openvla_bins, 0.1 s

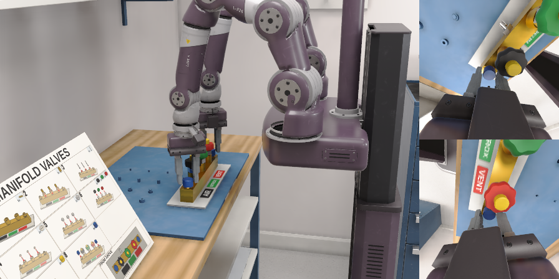R 4 28 1613, 2 95 30, -98 9 -20, 33. L -59 103 1378, 2 95 30, 98 -8 20, 33. Base. Camera 590, -2 -95 -30

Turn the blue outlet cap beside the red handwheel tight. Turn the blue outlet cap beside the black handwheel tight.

128 128 128 127 126 128 89 128 128 128 128 127 128 89 128 128 128
